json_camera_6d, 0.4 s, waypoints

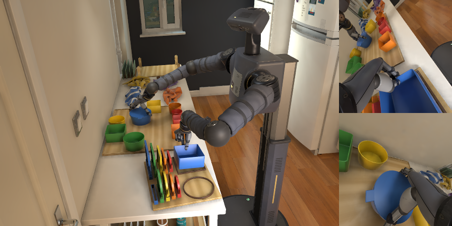R -190 10 1858, 5 89 45, -85 -20 49, 96, tips 15 -36 106, 21 126 110, 4 125 112, -12 121 113, -28 118 92. L 84 175 1474, 2 95 31, 22 30 -93, 0, tips 14 -40 124, 24 -51 126, 5 -51 125, -10 -42 56, -22 -42 51. Base. Camera 894, -5 -89 -45
{"right": {"position": [-0.190, 0.010, 1.858], "rotation": [-0.529, 0.405, -0.746, -0.847, -0.195, 0.495], "gripper": 0.096, "thumb": [0.015, -0.036, 0.106], "index": [0.021, 0.126, 0.110], "middle": [0.004, 0.125, 0.112], "ring": [-0.012, 0.121, 0.113], "little": [-0.028, 0.118, 0.092]}, "left": {"position": [0.084, 0.175, 1.474], "rotation": [0.976, -0.088, 0.199, 0.216, 0.296, -0.930], "gripper": 0.000, "thumb": [0.014, -0.040, 0.124], "index": [0.024, -0.051, 0.126], "middle": [0.005, -0.051, 0.125], "ring": [-0.010, -0.042, 0.056], "little": [-0.022, -0.042, 0.051]}, "base": [0.000, 0.000, 0.000]}

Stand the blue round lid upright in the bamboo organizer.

{"right": {"position": [-0.129, 0.037, 1.803], "rotation": [-0.528, 0.407, -0.745, -0.847, -0.194, 0.495], "gripper": 0.096, "thumb": [0.014, -0.034, 0.108], "index": [0.020, 0.124, 0.111], "middle": [0.004, 0.125, 0.112], "ring": [-0.012, 0.118, 0.114], "little": [-0.029, 0.118, 0.091]}, "left": {"position": [0.085, 0.178, 1.475], "rotation": [0.975, -0.127, 0.181, 0.214, 0.337, -0.917], "gripper": 0.000, "thumb": [0.021, -0.079, 0.099], "index": [0.017, -0.028, 0.114], "middle": [0.004, -0.033, 0.114], "ring": [-0.010, -0.043, 0.056], "little": [-0.022, -0.042, 0.051]}, "base": [0.000, 0.000, 0.000]}
